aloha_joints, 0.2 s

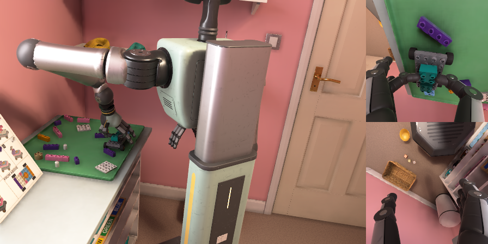R joints -14 2 -14 128 -3 -114 -73, 348 -157 8, 0 0 -100, 0 100 0, 126, tips 0 -75 145, 23 74 147, 0 74 147, -23 74 147. L joints 96 55 -124 126 -45 -14 23, 422 179 55, 15 -28 -95, 65 75 -12, 26, tips 0 24 129, 23 -78 145, 0 -20 129, -23 -78 145. Torso joints 671. Base. Camera -818 646 716, 76 -51 -39, -52 -85 9
[1.684, 0.963, -2.157, 2.206, -0.793, -0.246, 0.394, 0.20, 0.000, 0.024, 0.129, 0.023, -0.078, 0.145, 0.000, -0.020, 0.129, -0.023, -0.078, 0.145, -0.240, 0.034, -0.238, 2.239, -0.057, -1.997, -1.279, 1.00, 0.000, -0.075, 0.145, 0.023, 0.074, 0.147, 0.000, 0.074, 0.147, -0.023, 0.074, 0.147, 0.671, 0.000, 0.000, 0.000]

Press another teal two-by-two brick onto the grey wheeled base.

[1.685, 0.939, -2.158, 2.216, -0.814, -0.279, 0.422, 0.08, 0.000, 0.007, 0.119, 0.023, -0.078, 0.145, 0.000, 0.003, 0.117, -0.023, -0.078, 0.145, -0.240, 0.034, -0.237, 2.238, -0.057, -1.997, -1.281, 1.00, 0.000, -0.075, 0.145, 0.023, 0.074, 0.147, 0.000, 0.074, 0.147, -0.023, 0.074, 0.147, 0.671, 0.000, 0.000, 0.000]
